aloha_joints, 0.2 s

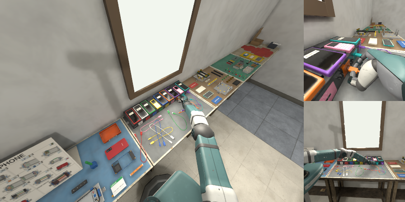R joints -44 88 38 -1 56, 642 604 18, -1 68 -73, 100 3 2, 4, tips 18 34 106, 18 59 109, 7 45 62. Torso joints 698. Base. Head 52 50. Camera -12 234 825, 40 51 -77, 79 -62 0
[-0.761, 1.536, 0.659, -0.013, 0.985, 0.04, 0.018, 0.034, 0.106, 0.018, 0.059, 0.109, 0.007, 0.045, 0.062, 0.698, 0.000, 0.000, 0.000, 0.908, 0.873]

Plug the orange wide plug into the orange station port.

[-0.764, 1.543, 0.643, -0.005, 0.985, 0.00, 0.020, 0.050, 0.098, 0.021, 0.043, 0.098, 0.007, 0.045, 0.062, 0.698, 0.000, 0.000, 0.000, 0.908, 0.873]
